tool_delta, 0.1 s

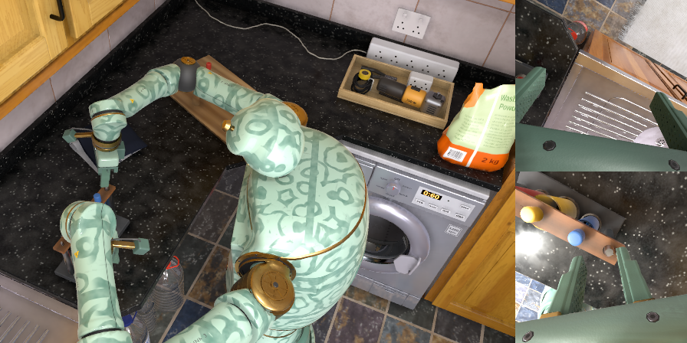R -308 1042 877, -17 98 -6, -32 0 95, 32. L -227 961 525, 0 100 0, -13 0 -99, 110. Base. Camera 1256, 7 75 66, 100 -9 0

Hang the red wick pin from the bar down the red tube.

R469539483500501501503 L500499500500500500500 B500500500
